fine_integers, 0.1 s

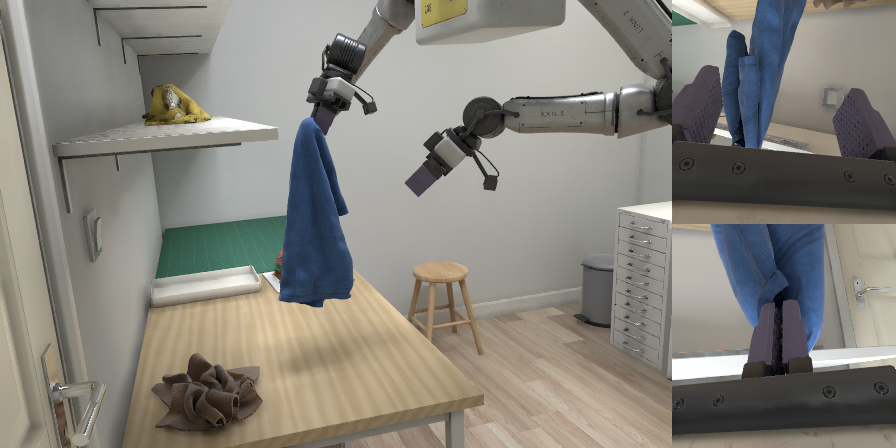R 331 -111 523, 47 19 -86, -37 93 0, 4. L 167 49 409, 62 -38 -68, 52 85 0, 94. Base. Camera 592 1068 576, -23 -95 -22, -97 25 -6
33064,-11109,52328,-4970,25745,1316,397,16679,4943,40897,6386,22495,-2733,9382,0,0,0

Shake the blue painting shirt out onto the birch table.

33339,-11094,52428,-3498,25954,920,671,16106,2938,40990,5382,22620,-2284,9382,2,-3,0
